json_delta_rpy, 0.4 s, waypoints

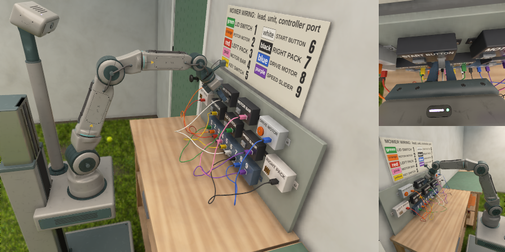R 694 68 1133, 65 0 -76, 1 -100 1, 17. Base. Camera 196 -908 1562, 29 83 -48, 95 -29 7

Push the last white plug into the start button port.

{"arm": {"position": {"x": 0.0, "y": 0.1, "z": -0.1}, "rotation": {"roll": 0.0, "pitch": -0.1, "yaw": -0.1}, "grip": 0.45}, "base": {"forward": 0.1, "left": 0.0, "turn_left": 0.0}}
